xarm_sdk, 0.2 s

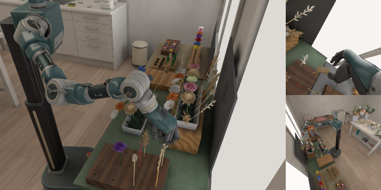R 629 -553 342, -6 -2 -100, 97 -25 -5, 31, tips 15 24 124, 24 70 125, 6 70 125, -10 40 66, -22 39 60. Base. Camera 560 -1068 893, 0 81 -59, 100 2 3
arm.set_servo_cartesian([628.8, -553.2, 341.8, -176.9, 1.9, 75.4])
arm.set_gripper_position(270)
arm.move_thumb(14.7, 24.2, 124.3)
arm.move_index(24.0, 69.7, 125.3)
arm.move_middle(5.9, 69.7, 125.1)
arm.move_ring(-9.6, 40.3, 65.7)
arm.move_little(-21.6, 39.3, 59.5)
base.move(0.0, 0.0, 0.0)

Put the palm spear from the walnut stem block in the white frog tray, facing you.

arm.set_servo_cartesian([625.0, -565.3, 331.6, -179.0, -0.9, 74.9])
arm.set_gripper_position(291)
arm.move_thumb(14.8, 22.8, 124.3)
arm.move_index(24.0, 70.6, 125.3)
arm.move_middle(5.9, 70.9, 125.1)
arm.move_ring(-9.7, 40.3, 65.8)
arm.move_little(-21.4, 38.9, 59.2)
base.move(0.0, -0.2, 0.0)
